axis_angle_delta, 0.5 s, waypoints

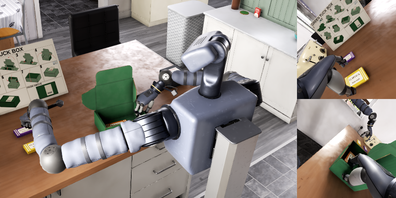R 503 -34 989, 3 15 -99, -5 99 15, 6, tips 16 41 123, 23 62 125, 6 61 123, -10 43 56, -22 42 51. L 588 468 1029, 0 0 -100, -100 -8 0, 76, tips 15 -1 125, 24 -92 125, 6 -92 125, -9 -40 66, -21 -39 59. Base. Camera -736 804 2129, 67 -47 -57, -54 -84 6

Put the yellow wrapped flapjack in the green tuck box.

right position: 0.0 0.0 -0.2; rotation: -0.11 0.99 0.00 0.4; gripper: 0.0; thumb: 0.0 1.1 -0.4; index: -0.1 -0.6 -0.2; middle: 0.0 -0.2 -0.1; ring: 0.0 0.0 0.0; little: 0.1 0.0 0.0
left position: 0.1 0.5 -7.6; gripper: 7.6; thumb: 0.0 0.0 0.0; index: 0.0 0.0 0.0; middle: 0.0 0.0 0.0; ring: 0.0 0.0 -0.1; little: 0.0 0.0 0.0
